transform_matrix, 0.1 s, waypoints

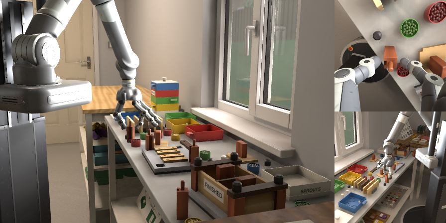R 134 438 840, 4 0 -100, 98 21 4, 40, tips 0 -33 176, 30 125 157, 0 31 178, -30 125 156. Base. Camera 957 -800 1176, -45 87 -18, 89 46 0
matrix: -0.213 0.976 0.038 0.134 0.977 0.213 0.002 0.438 -0.006 0.037 -0.999 0.840; gripper: 0.040; thumb: 0.000 -0.033 0.176; index: 0.030 0.125 0.157; middle: 0.000 0.031 0.178; ring: -0.030 0.125 0.156
base: 0.000 0.000 0.000

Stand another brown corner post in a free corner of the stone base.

matrix: -0.213 0.976 0.038 0.134 0.977 0.213 0.008 0.438 -0.001 0.039 -0.999 0.836; index: 0.030 0.124 0.157; middle: 0.000 0.030 0.178; ring: -0.030 0.124 0.156
base: 0.000 0.000 0.001
